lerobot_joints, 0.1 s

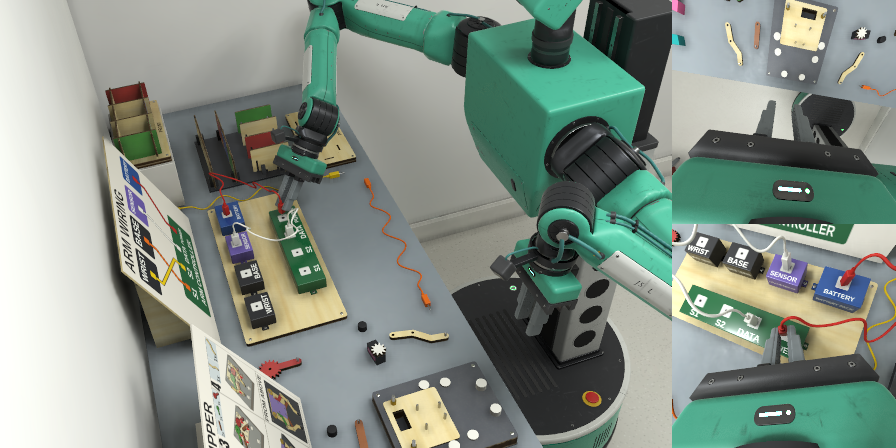R joints 94 55 -107 125 -128 51 -124, 574 -166 73, 55 31 -77, 50 -87 0, 11. L joints 142 98 -106 131 105 -114 37, 337 462 260, 14 -1 -99, -1 -100 1, 25. Torso joints 525. Base. Camera 802 1089 1143, -20 -72 -67, -95 32 -6
{"right_j1.pos": 94.0, "right_j2.pos": 54.7, "right_j3.pos": -106.7, "right_j4.pos": 124.8, "right_j5.pos": -128.4, "right_j6.pos": 50.6, "right_j7.pos": -124.5, "right_grip.pos": 10, "left_j1.pos": 142.2, "left_j2.pos": 98.2, "left_j3.pos": -106.0, "left_j4.pos": 131.2, "left_j5.pos": 105.0, "left_j6.pos": -114.2, "left_j7.pos": 36.6, "left_grip.pos": 23, "t1.pos": 525.0, "forward.pos": 0.0, "left.pos": 0.0, "turn_left.pos": 0.0}

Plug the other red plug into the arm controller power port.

{"right_j1.pos": 93.2, "right_j2.pos": 54.5, "right_j3.pos": -106.8, "right_j4.pos": 124.6, "right_j5.pos": -129.4, "right_j6.pos": 50.3, "right_j7.pos": -124.0, "right_grip.pos": 0, "left_j1.pos": 142.2, "left_j2.pos": 98.2, "left_j3.pos": -106.0, "left_j4.pos": 131.2, "left_j5.pos": 105.0, "left_j6.pos": -114.3, "left_j7.pos": 36.6, "left_grip.pos": 23, "t1.pos": 525.1, "forward.pos": 0.0, "left.pos": 0.0, "turn_left.pos": 0.0}
